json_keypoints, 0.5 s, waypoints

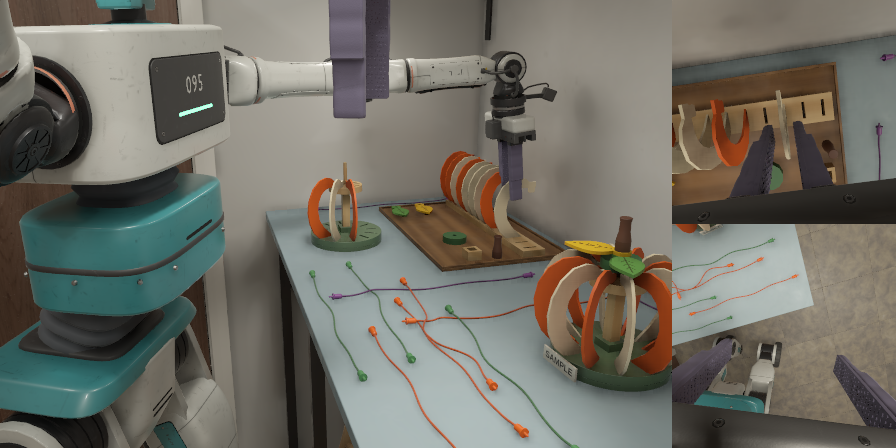R 396 -192 404, 0 0 -100, 0 -100 0, 128. L 582 574 121, 10 4 -99, 42 -91 0, 24. Base. Camera 487 -731 459, -20 93 -30, 98 21 -2
{"right": {"points": [396.4, -191.5, 523.8, 396.4, -117.5, 403.8, 396.4, -265.5, 403.8]}, "left": {"points": [569.5, 568.5, 240.0, 590.9, 553.4, 120.8, 572.5, 593.7, 120.6]}, "base": [0.0, 0.0, 0.000]}

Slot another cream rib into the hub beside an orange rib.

{"left": {"points": [569.4, 568.1, 240.1, 585.8, 564.0, 120.9, 577.4, 582.5, 120.8]}, "base": [-0.1, 0.1, 0.000]}
